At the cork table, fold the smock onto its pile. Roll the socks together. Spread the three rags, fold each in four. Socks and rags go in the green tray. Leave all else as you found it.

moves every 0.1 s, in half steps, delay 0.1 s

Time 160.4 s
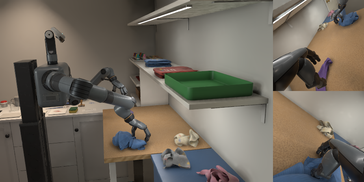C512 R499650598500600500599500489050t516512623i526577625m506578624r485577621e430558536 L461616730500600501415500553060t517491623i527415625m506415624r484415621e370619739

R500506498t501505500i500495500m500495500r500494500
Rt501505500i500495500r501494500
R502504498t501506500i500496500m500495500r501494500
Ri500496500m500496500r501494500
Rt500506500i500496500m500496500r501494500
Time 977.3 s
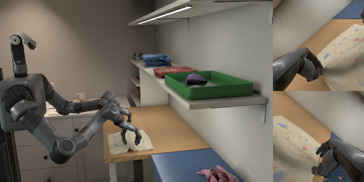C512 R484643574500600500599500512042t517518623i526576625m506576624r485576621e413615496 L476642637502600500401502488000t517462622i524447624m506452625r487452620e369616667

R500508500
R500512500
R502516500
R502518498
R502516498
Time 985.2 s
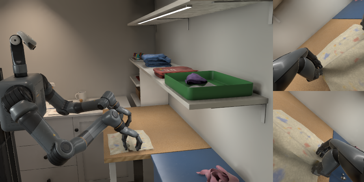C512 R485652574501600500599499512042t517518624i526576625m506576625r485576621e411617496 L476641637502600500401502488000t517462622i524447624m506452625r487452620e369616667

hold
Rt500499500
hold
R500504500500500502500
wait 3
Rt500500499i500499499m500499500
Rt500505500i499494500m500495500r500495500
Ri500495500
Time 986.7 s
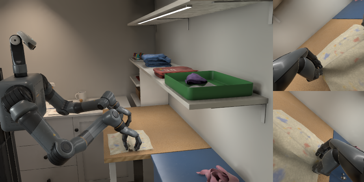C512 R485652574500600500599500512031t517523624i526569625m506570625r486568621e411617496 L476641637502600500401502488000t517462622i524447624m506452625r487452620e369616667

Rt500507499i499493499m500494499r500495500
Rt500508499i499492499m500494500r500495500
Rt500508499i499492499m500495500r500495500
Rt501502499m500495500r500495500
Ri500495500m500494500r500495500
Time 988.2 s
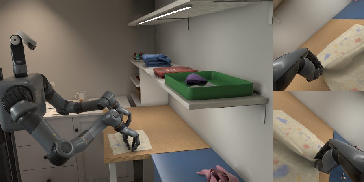C512 R485652574500600500599500512000t516535622i524550624m506554623r487549621e411617496 L476641637502600500401502488000t517462622i524447624m506452625r487452620e369616667

R500506500i499482492m500493498
Rt504527488
Rt504529487i498481491m500492497
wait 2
Rt505530487m500492497
hold
R500502500
R500498500t505531487m500492497
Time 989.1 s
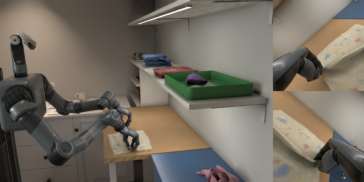C512 R485652574500600500599500512000t516534623i524548624m506553623r487548621e411617496 L476641637502600500401502488000t517462622i524447624m506452625r487452620e369616667

R498492500 L500498500
R498486500m500492496 L500494500
R500478498m500491496 L500492500
R500472498 L500490500
R500472500 L500488500
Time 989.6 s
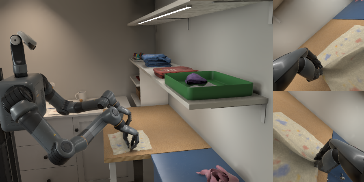C512 R485649574500600500599500512000t516534623i524548624m506552624r487548621e411617496 L476641637502600500401502488000t517462622i524447624m506452625r487452620e369616667

R500472500 L500488502
R500470498 L498486502
R500470500 L498482500
R498472500 L500478498
R496472498 L500476498
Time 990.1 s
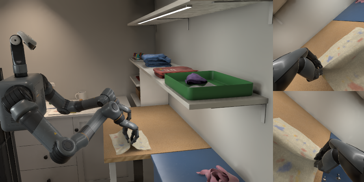C512 R485640574500600500599500512000t516534623i524548624m506552624r487548621e413615496 L476636637502600500401502488000t517462622i524447624m506452625r487452620e370615667

R496472498 L500474500
R498472498 L498472500
R498472498 L498472500
R496472498 L498472500
R494474498 L498472500
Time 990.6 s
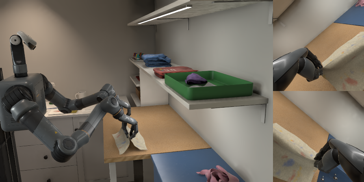C512 R484633573500600500599500512000t516534623i524548624m506552624r487548621e415614496 L476629637502600500401502488000t517462622i524447624m506452625r487452620e372614668

R494474498 L496472498
R494472498e508490497 L494472498
R492472497 L494474498
R490474495 L492474497
R490474495 L490474497
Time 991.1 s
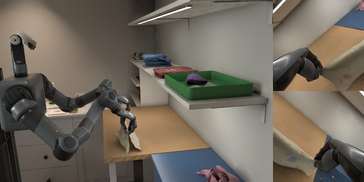C512 R482625572500600500599500512000t516534623i524548624m506552624r487548621e417612496 L474622636502600501401502488000t517462622i524447624m506452625r487452620e374612669

R488474495 L488474497
R486474495 L488476497
R488478495 L488478497
R488482497 L490480497
R490488497 L492486497
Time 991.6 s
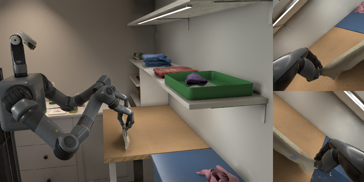C512 R479619571500600500599500512000t516534623i524548624m506552624r487548621e417611496 L471615635502600501401502488000t517462622i524447624m506452625r487452620e375611669

R494490498 L494490498
L496494500
R498498500
hold
hold
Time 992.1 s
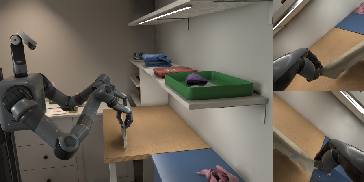C512 R478617571500600500599500512000t516534623i524548624m506552624r487548621e417611496 L470613635502600501401502488000t517462622i524447624m506452625r487452620e375610670

hold
hold
hold
hold
hold
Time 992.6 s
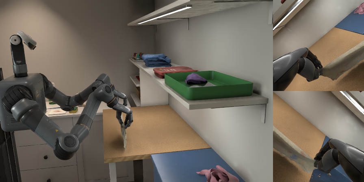C512 R478617571500600500599500512000t516534623i524549624m506552624r487548621e417611496 L470613635502600501401502488000t517462622i524447624m506452625r487452620e375610670

hold
hold
hold
hold
hold
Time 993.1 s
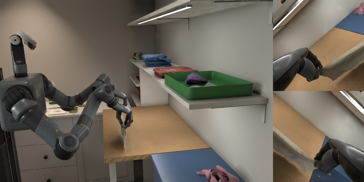C512 R478617571500600500599500512000t516534623i524549624m506552624r487548621e417611496 L470613635502600501401502488000t517462622i524447624m506452625r487452620e375610670

hold
hold
hold
hold
hold
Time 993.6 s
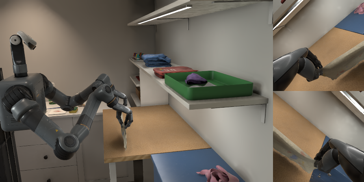C512 R478617571500600500599500512000t516534623i524549624m506552624r487548621e417611496 L470613635502600501401502488000t517462622i524447624m506452625r487452620e375610670

hold
hold
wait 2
L498500500
R496498498 L494498498
R490498497500500502500 L490498497500500502500
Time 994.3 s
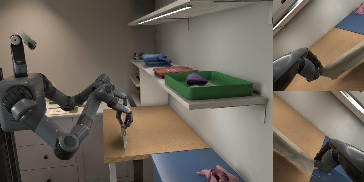C512 R478617571500600500599500512000t516534623i524549624m506552624r487548621e417611496 L470613635502600501401502488000t517462622i524447624m506452625r487452620e375610670

R482498499500500504500 L484498499498500506500
R478496499500500504500 L478498499498500506500
R472496498498500506500 L472496496500500506500
R466496496497500508500 L466496494499500508500
R464498496499500508500 L464498494499500510500
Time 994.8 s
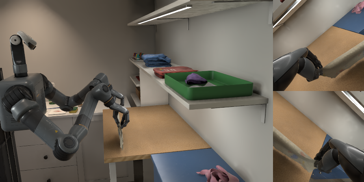C512 R472616570496600499599504512000t516534623i524549624m506552624r487548621e416612496 L464613634497600500401497488000t517462622i524447624m506452625r487452620e374611670

R466498496499498508500 L464498496499500510500t504473488
R466498498499498508500 L466498496497500510500
R464500498499500508500 L466498496497500508500
R464500496497500508500 L466500494499500508500i499516493
R464500496497500508500e498502496 L466500496499500508500
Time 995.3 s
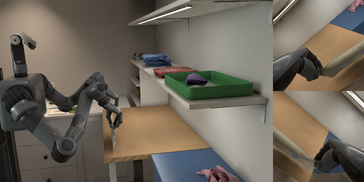C512 R462616569489599499599511512000t516534623i524548624m506552624r487548621e414615496 L454612633489599498401489488000t517462623i524447624m506451625r487452620e371612671

R466502496499500508500e503494486 L466500496499500508500e487498509
R466502494500500506500e503490480 L464502496499500508500t504472487e485488519
R466502494500500506500e503490482 L464502496499500508500e482478525
R464504494497500508500e505486480 L466502494499500508500e482474529
R464506494497500510500e508480476 L468504494497500508500e482472529
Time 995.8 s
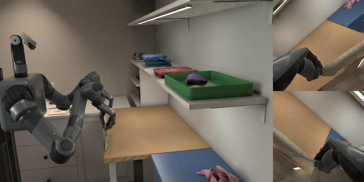C512 R452617568483598498598518512000t516534623i524548624m506552624r487548621e414613493 L444613631482598498402482488000t517461623i524447624m506451625r487452620e366610674

R468506494499500510500e508480474 L468508494497500508500e480472527
R472512494499500508500e506482472 L470514494499500508500e480476525
R476520494499500508500e502482470 L476520494499500508500e483486515
R484528495e500480470 L486528495
R494534498e500480472 L494534498
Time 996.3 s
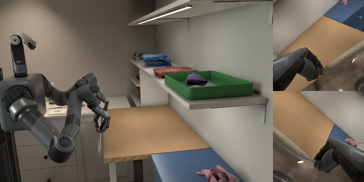C512 R444621566475597497596525512000t516534623i524548624m506552624r487548621e416608485 L436617630475597497404475488000t517461623i524447624m506451625r487452620e361604681

R500532498500500502500e499490480 L498530500500500502500
R502524498 L500524500
R504518500 L504518500
R504512500 L504512500
R502506500 L502506500
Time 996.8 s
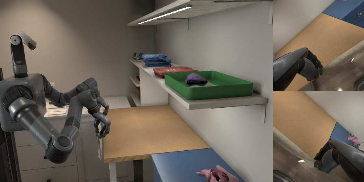C512 R444628566474597497596526512000t516534623i524548624m506552624r487548621e415606481 L436624629474597497404474488000t517461623i524447624m506451625r487452620e358605680

R500502500 L500502500
hold
hold
hold
hold
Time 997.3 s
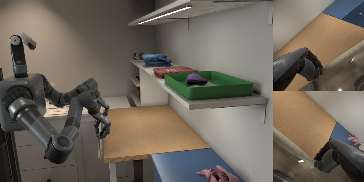C512 R444628566474597497596526512000t516534623i524548624m506552624r487548621e415606481 L436624629474597497404474488000t517461623i524447624m506451625r487452620e358605680

hold
hold
hold
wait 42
R502502500 L502502500
R506506500 L508506501
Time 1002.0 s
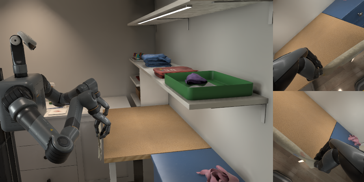C512 R444628566474597497596526512000t516534623i524548624m506552624r487548621e415606481 L436624629474597497404474488000t517461623i524447624m506451625r487452620e358605680

R510508501 L512508501
R514510501500500502500 L516510501
R518514501 L522514501500500502500
R522516501500500502500 L524518502500500504500
R524516502500500504500 L526518502500500504500
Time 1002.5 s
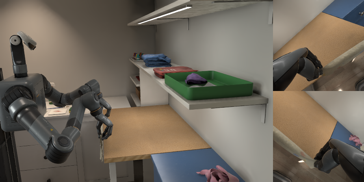C512 R447631566473596497596527512000t516534623i524548624m506552624r487548621e415606481 L440627630473596497404473488000t517461623i524447624m506451625r487452620e360606680

R522516501 L526518502
R522516501500500504500 L524518502500500504500
R522516501500500506500 L524516502500500506500
R522514501500500506500 L526518502500500506500
R524514502500500506500 L526518502500500506500
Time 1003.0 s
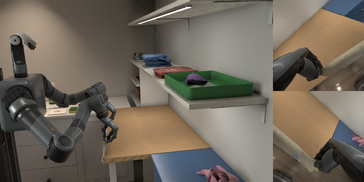C512 R453635567469595496594531512000t516534623i524548624m506552624r487548621e416606483 L447632630469595496406469488000t517461623i524447624m506451625r487452620e366606678

R524514502500500506500 L526518502500500506500
R522516501500500506500 L526518502500500506500
R522516501500500506500 L526518502498500506500
R522514501499500508500 L526518502498500506500
R522514501499500508500 L526518502500500506500
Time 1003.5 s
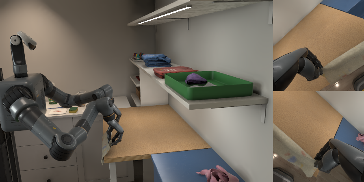C512 R459640567463593495592537512000t516534623i524548624m506552624r487548621e418606485 L454637631463593495408463489000t517461623i524447624m506451625r487452620e373607675

R522516501500500506500 L526518502500500506500
R522516499500502506500 L524518502500500506500
R520514499500500506500 L524518502500500506500
R522514501500500506500 L524518500500500506500
R522514501500500506500 L526518502500500506500
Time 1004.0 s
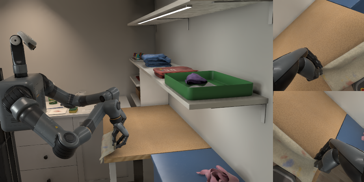C512 R465644567457590495589544511000t516535623i524548624m506552624r487548621e420605489 L461642631457590495411457489000t517461623i524447624m506451625r487452620e380606671

R522516501500500506500 L526518502500500506500
R522514501500500504500 L526516502500500506500
R520512501500500504500 L522514501500500504500
R516510501 L518512501500500502500
R512506501498500502500 L514508501500500502500
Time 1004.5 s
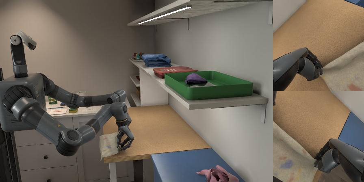C512 R471648568452587494587549511000t516535623i524549624m506552624r487548621e422605493 L468647632452587494413451489000t517461623i524447624m506451625r487452620e387605667

R508504501 L508504501
L504502500
L502500500
hold
hold
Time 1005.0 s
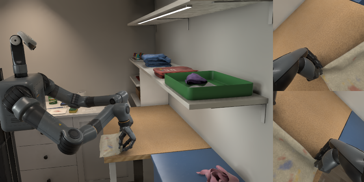C512 R473649568451587494586549511000t516535623i524549624m506552624r487548621e423604494 L470648632451587494414450489000t517461623i524447624m506451625r487452620e389605665

hold
R496498500 L496496500
R494494500 L492492499
R490490499502500498500 L488488499500500498500
R484486499 L484486499
R480484499500502498500 L480482499500500496500
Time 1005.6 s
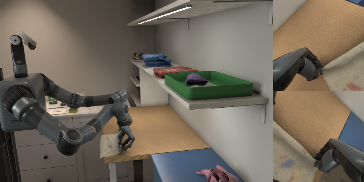C512 R471647568452587494587549511000t516535623i524549624m506552624r487548621e422604493 L468646632452587494413451489000t517461623i524447624m506451625r487452620e388605666

R480484499500502496500 L476480498500500496500
R478484499500500496500e495496484 L474478500500500496500
R476482498 L474480498
R476482496500500498500 L474480498500500496500
R476484496500500496500 L472482498
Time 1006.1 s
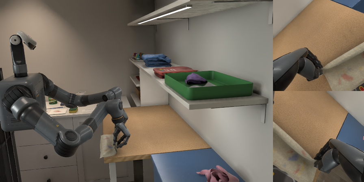C512 R466643568454589495588546511000t516535623i524549624m506552624r487548621e421604490 L462641631455589495412454489000t517461623i524447624m506451625r487452620e382605670

R476484498500500496500 L472480498500500496500
R476484498500500496500 L472482498500500496500
R478486499 L472482498
R476488498500500498500 L472484498500500498500i499517492
R476488498500500498500 L472486498
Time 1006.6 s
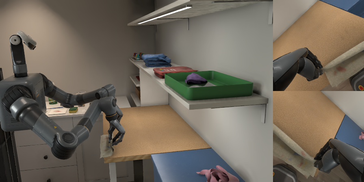C512 R459639567458591495590542511000t516535623i524549624m506552624r487548621e419605486 L454636631459591495410458489000t517461623i524447624m506451625r487452620e376606673

R474490498500500498500 L470488498500500498500
R472492498 L470488498
R474494498 L470492498
R484500501 L482498499500500502500
R494506500 L496506500
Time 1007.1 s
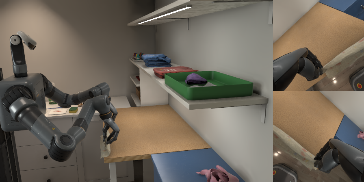C512 R452636567459591496591541511000t516535623i524549624m506552624r487548621e417606484 L446633630460591495409460489000t517461623i524447624m506451625r487452620e370606676

R508510501500500502500 L510512501500500502500
R520514501500500504500 L522516501500500504500
R524516502 L528518502
R522516501500500502500 L528520502500500502500
R522516501500500504500 L526518502500500502500
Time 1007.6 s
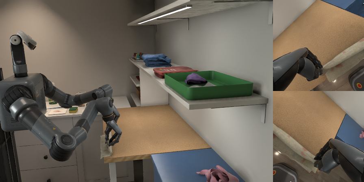C512 R456640567457590495590543511000t516535623i524549624m506552624r487548621e417606485 L451637631457590495410457489000t517461623i524447624m506451625r487452620e372607675

R522514501500500504500 L524518502500500504500
R522514501500500502500 L526520502500500504500
R522516501500500504500 L528520502500500504500
R522516501500500504500 L526520500498500504500
R522514501500500504500 L526518502498500504500
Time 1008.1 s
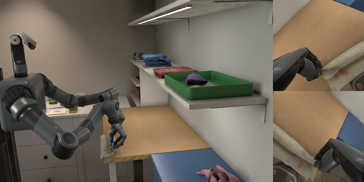C512 R462644567454588495588547511000t516535623i524549624m506552624r487548621e419606488 L458642631454588494412453489000t517461623i524447624m506451625r487452620e378607671

R522514501500500504500 L526516502500500504500
R522512501500500504500 L526518502
R518512501 L524516502500500502500
R514510501500500502500 L518512501
R510508501 L514508501
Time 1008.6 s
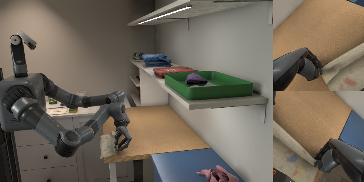C512 R467648568450587494586550510000t516535623i524549624m506552624r487548621e421605491 L465647631451587493414450490000t517461623i524447624m506451625r487452620e384606668

R508504501 L510504501500500500500
R504502500 L504502500
hold
hold
hold
R498496498 L498496500
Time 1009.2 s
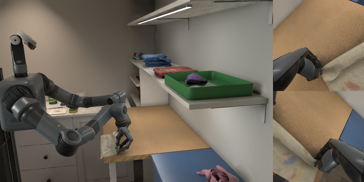C512 R469649568450586494586550510000t516535623i524549624m506552624r487548621e421605492 L467648632450587493414450490000t517461623i524447624m506451625r487452620e386606667

R496492498500500498500 L496490500
R494486500500500496500 L492482499502500496500
R492482499500500496500 L488478499
R488476499500498494500 L486472499500500496500
R486474499500498494500 L484468499500500494500
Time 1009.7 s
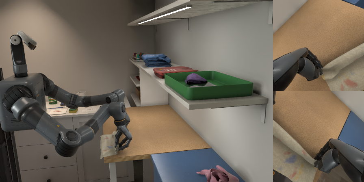C512 R468646568452588495587548510000t516535623i524549624m506552624r487548621e421605491 L465644631452588494413452489000t517461623i524447624m506451625r487452620e384606668

R484472499500500494500 L482468497501500492500
R484472499500500494500 L482468499500500494500e487492517
R484472499500500494500e501492486 L482468499500500496500
R484472499500500494500 L480468499500500494500
R484472497500500494500 L480470499500500494500
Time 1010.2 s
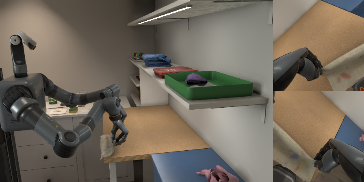C512 R464639567458591495590542511000t516535623i524549624m506552624r487548621e420604488 L460636631458590495410457489000t517461623i524447624m506451625r487452620e380605672

R482472499500500496500 L480468499502500496500
R482472499500500496500 L478470499502500496500
R482472499500500494500 L478470499500500496500
R482474499500500494500e505484486 L478470499500500494500
R480474499500500496500e509472481 L476472498500500494500e485482521
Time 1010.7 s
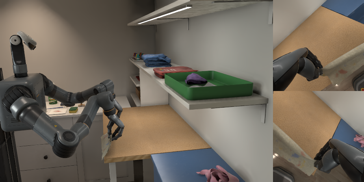C512 R459631567463593495592537511000t516535623i524549624m506552624r487548621e420603486 L455628631463593496408462488000t517461623i524447624m506451625r487452620e376604675

R478474499500500496500e507476484 L476472498500500494500e484470529
R478474499500500494500e507476484 L474474498500502494500e482476523
R478476499501500492500e507472480 L472474498500502494500
R478476499501500492500e505478484 L472476498500500494500
R476478498501500492500 L470478498501500492500
